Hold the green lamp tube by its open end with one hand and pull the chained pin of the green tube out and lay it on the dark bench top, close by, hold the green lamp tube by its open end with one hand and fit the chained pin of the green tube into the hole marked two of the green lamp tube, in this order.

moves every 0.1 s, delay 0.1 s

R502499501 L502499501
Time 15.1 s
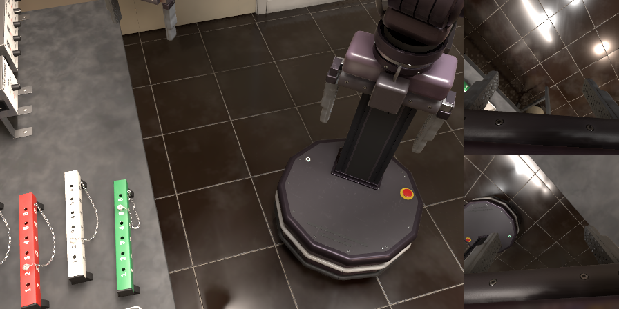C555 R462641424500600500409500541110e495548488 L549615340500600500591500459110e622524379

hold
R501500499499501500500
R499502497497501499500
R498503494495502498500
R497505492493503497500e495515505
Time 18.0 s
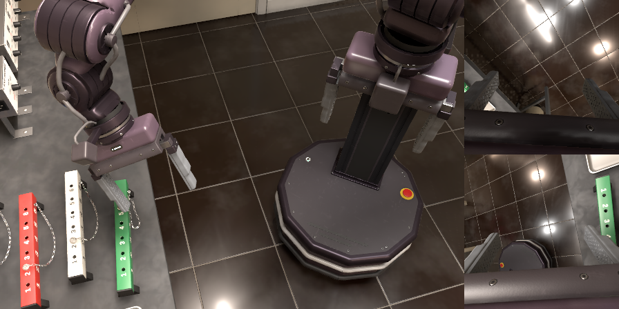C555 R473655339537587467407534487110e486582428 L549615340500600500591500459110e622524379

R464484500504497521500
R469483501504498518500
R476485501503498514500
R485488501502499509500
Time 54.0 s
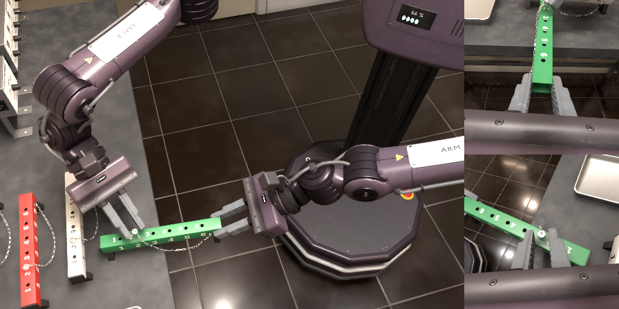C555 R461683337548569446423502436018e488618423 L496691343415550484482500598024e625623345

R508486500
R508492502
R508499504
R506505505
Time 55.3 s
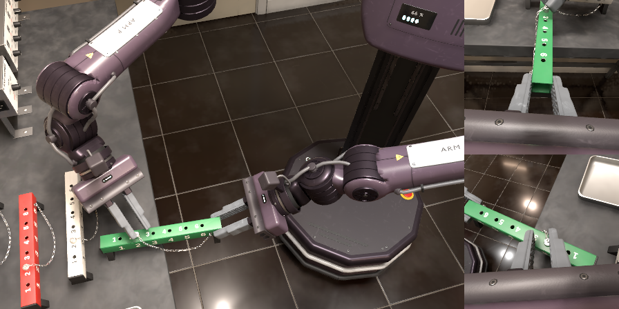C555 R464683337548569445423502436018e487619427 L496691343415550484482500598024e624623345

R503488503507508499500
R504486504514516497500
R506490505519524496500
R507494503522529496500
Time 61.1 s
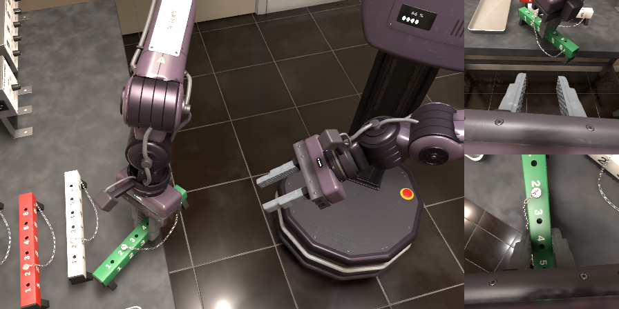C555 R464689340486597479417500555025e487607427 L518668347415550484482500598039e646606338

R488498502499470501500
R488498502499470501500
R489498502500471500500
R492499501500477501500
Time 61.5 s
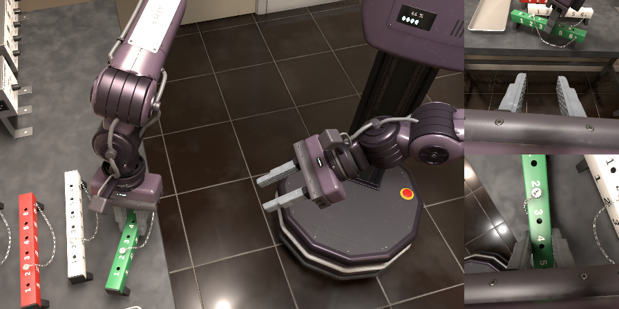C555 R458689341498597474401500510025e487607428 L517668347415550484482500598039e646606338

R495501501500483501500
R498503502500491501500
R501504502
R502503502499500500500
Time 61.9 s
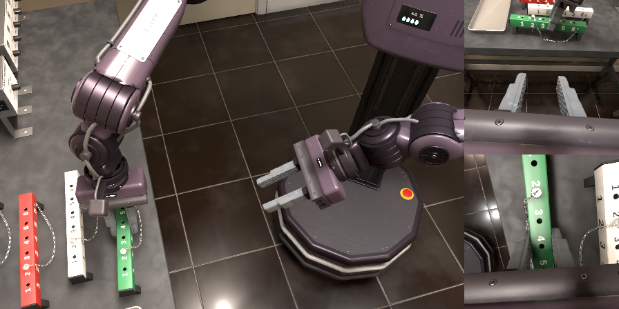C555 R455690341504597475401500483025e489607423 L518668347415550484482500598039e646606338

R502501502
hold
R502499501500500500500
hold
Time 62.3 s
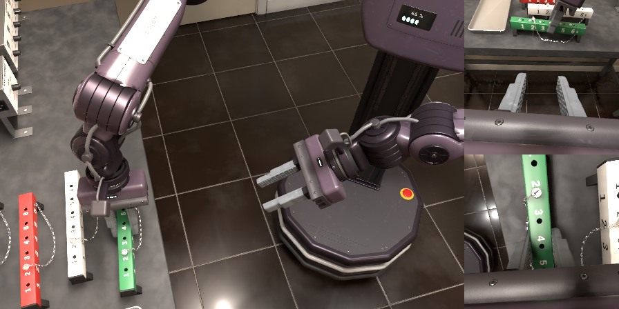C555 R455692341504597475401500483025e488608424 L518668347415550484482500598039e646606338

hold
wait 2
R501499501500500500515
hold
hold
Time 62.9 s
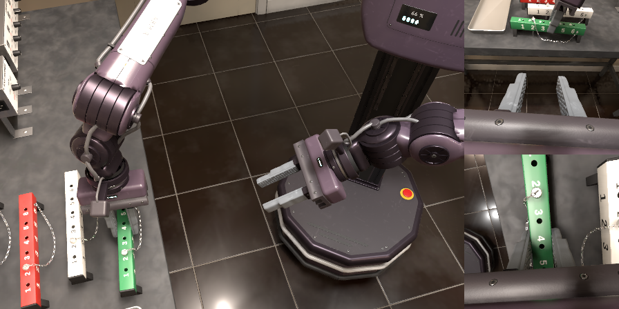C555 R455692341505597475401500483025e489608423 L518668347415550484482500598039e646606338

hold
hold
hold
R502499501
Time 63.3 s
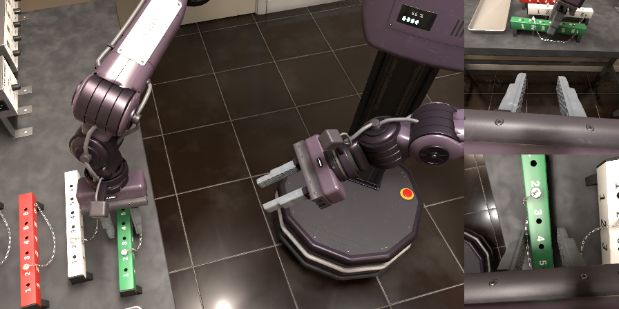C555 R455692341505597475401500483040e489608423 L518668347415550484482500598039e646606338

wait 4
R501499501
R500498500
hold
R502499501
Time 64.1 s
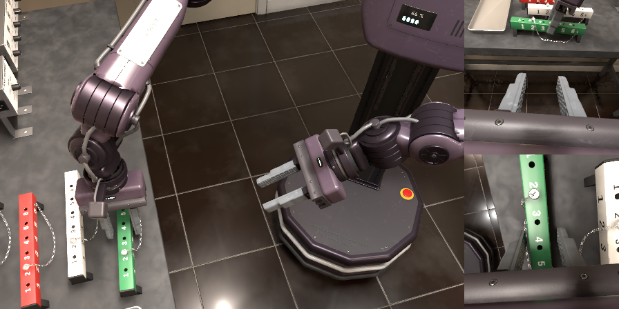C555 R454692341505597475401500483040e489608422 L518668347415550484482500598039e646606338

hold
hold
R502495502
R502490502
R502482502
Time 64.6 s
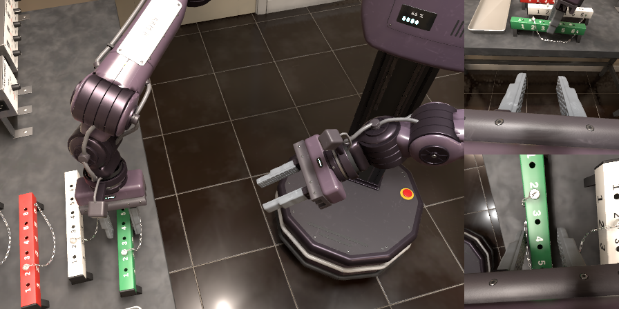C555 R454691341505597475401500483040e489608423 L518668347415550484482500598039e646606338

R503475503e502486499
R507469507
R511465511
R514464515
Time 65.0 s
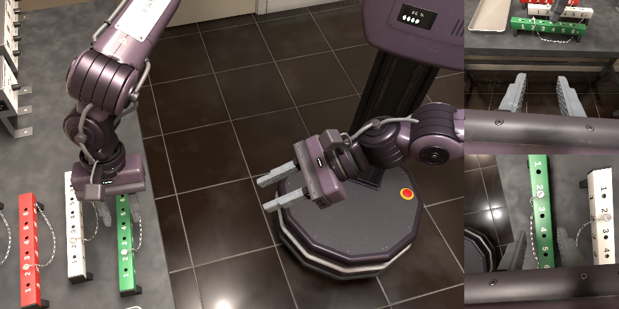C555 R456679342505597475401500483040e488602426 L518668347415550484482500598039e646605338

R516465517
R514472514
R510482510
R506491505
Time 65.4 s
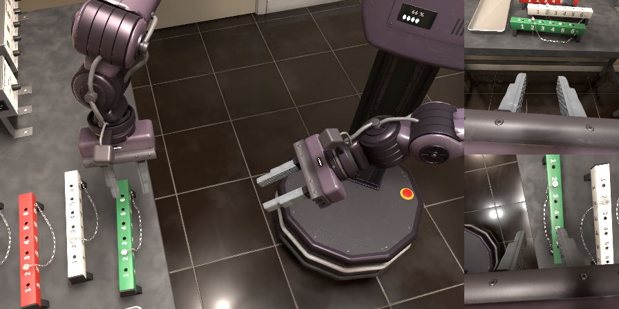C555 R461666348504597474401500483040e485596435 L518668347415550484482500598039e646605338

hold
hold
hold
hold
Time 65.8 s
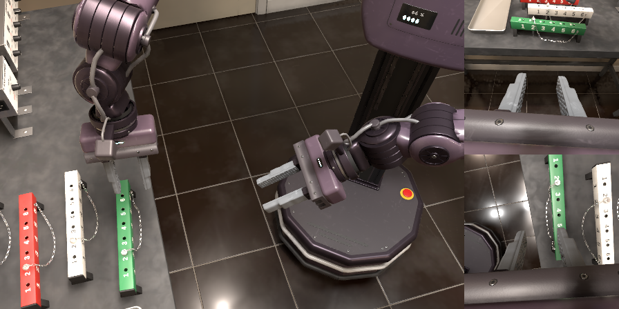C555 R462665349505597475401500483040e485595437 L518668347415550484482500598039e646606338

hold
hold
hold
hold
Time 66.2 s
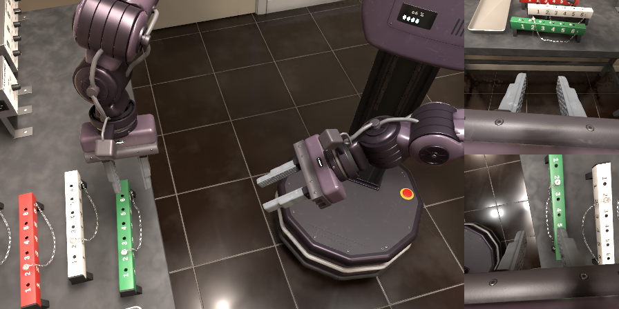C555 R462665349505597475401500483040e485595437 L518668347415550484482500598039e646606338

hold
hold
hold
hold
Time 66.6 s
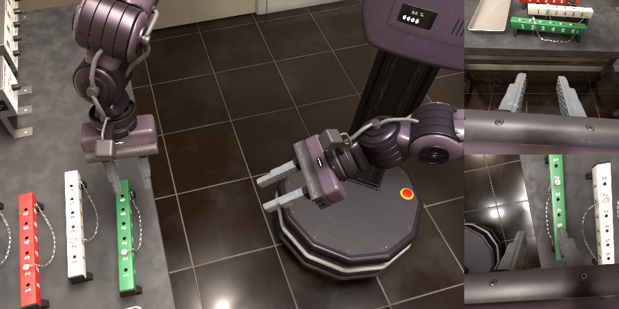C555 R462665349505597475401500483040e485595437 L518668347415550484482500598039e646606338

done
